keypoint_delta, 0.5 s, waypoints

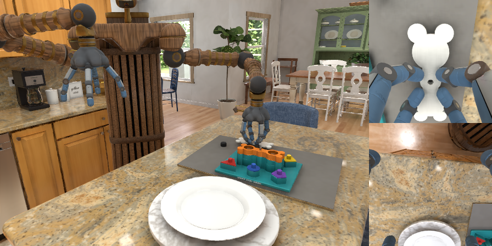R -351 191 968, 0 100 0, 98 0 20, 195, tips 0 -110 179, 109 0 179, 0 109 179, -109 0 179. L 344 491 1218, 0 100 0, -19 0 98, 32, tips 0 25 177, 26 -2 178, 1 -27 177, -27 1 177. Base. Camera 543, -1 31 95, 100 3 0

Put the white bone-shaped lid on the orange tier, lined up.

R500500500m500500500r500500500 L472391332503499485497499514t500498499i495502498m498505498r504498498 B500500500
